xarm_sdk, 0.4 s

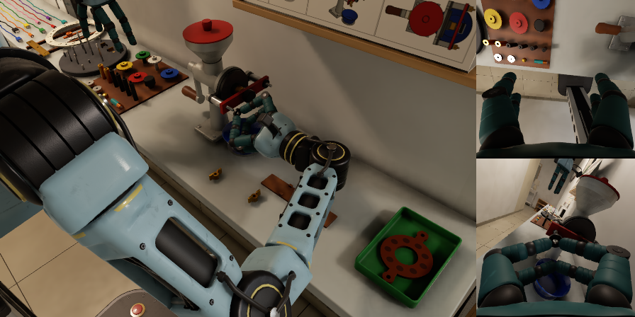R 442 -116 133, 10 99 0, 86 -9 50, 7, tips 19 -12 109, 19 12 108, -19 6 108, -19 -6 108. L 417 253 223, 0 0 -100, 0 -100 0, 112, tips 19 66 131, 19 -66 131, -19 -66 131, -19 66 131. Base. Camera -2 -539 595, 52 51 -69, 64 -76 -8
right.set_servo_cartesian([441.8, -116.4, 133.1, 90.3, -60.2, 173.8])
right.set_gripper_position(55)
right.move_thumb(18.6, -11.8, 108.9)
right.move_index(18.6, 11.7, 108.4)
right.move_middle(-18.6, 5.7, 108.2)
right.move_ring(-18.6, -6.1, 108.1)
left.set_servo_cartesian([417.1, 252.7, 222.7, 179.9, 0.1, 0.0])
left.set_gripper_position(850)
left.move_thumb(18.6, 66.1, 131.0)
left.move_index(18.6, -66.1, 131.0)
left.move_middle(-18.6, -66.1, 131.0)
left.move_ring(-18.6, 66.1, 131.0)
base.move(0.0, 0.0, 0.0)

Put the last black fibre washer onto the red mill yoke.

right.set_servo_cartesian([442.5, -111.6, 133.6, 90.1, -59.7, 173.4])
right.set_gripper_position(0)
right.move_thumb(18.6, -8.1, 105.8)
right.move_index(18.6, 6.4, 104.9)
right.move_middle(-18.6, 1.6, 105.6)
right.move_ring(-18.6, -2.0, 105.5)
left.set_servo_cartesian([417.1, 252.6, 222.8, 180.0, 0.1, 0.0])
base.move(0.0, 0.1, 0.0)
